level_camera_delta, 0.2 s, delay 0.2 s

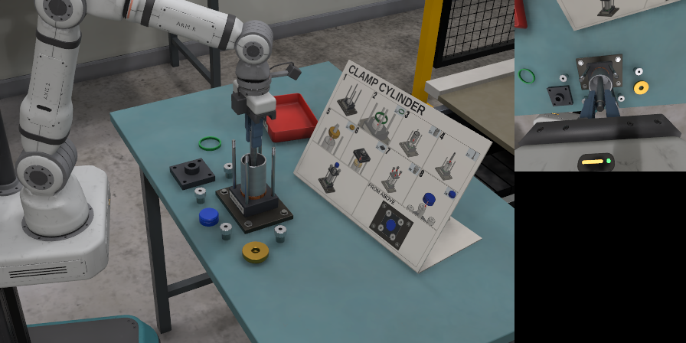R -6 843 1303, -1 100 0, 44 0 -90, 16. Camera 1027, 0 58 81, 100 0 0

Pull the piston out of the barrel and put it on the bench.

R500470500500500500484
